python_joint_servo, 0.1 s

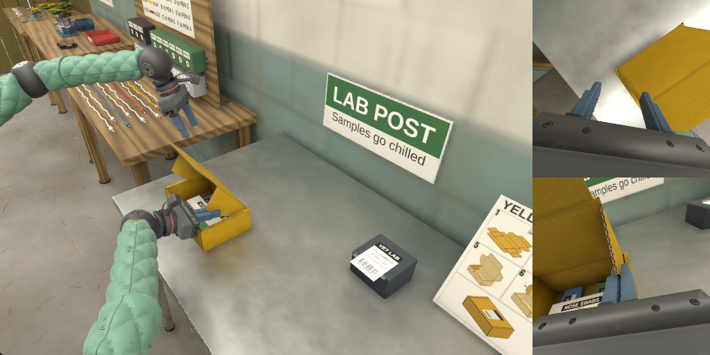R joints 98 28 -109 114 9 -70 105, 851 49 113, 95 19 -24, 19 -98 -3, 2. L joints 106 53 -90 97 96 -82 11, 854 304 249, 28 -17 -94, -55 -83 -2, 61. Torso joints 485. Base. Camera 697 -721 787, 30 75 -59, 93 -38 -1
right.servo_j([1.705, 0.491, -1.895, 1.986, 0.152, -1.230, 1.833])
right.gripper.move(0.002)
left.servo_j([1.847, 0.928, -1.577, 1.688, 1.676, -1.434, 0.183])
left.gripper.move(0.061)
torso.move(0.485)
base.move(0.000, 0.000, 0.000)

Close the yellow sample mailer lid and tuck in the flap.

right.servo_j([1.705, 0.490, -1.895, 1.983, 0.161, -1.231, 1.832])
right.gripper.move(0.000)
left.servo_j([1.840, 0.851, -1.566, 1.585, 1.753, -1.516, 0.026])
left.gripper.move(0.066)
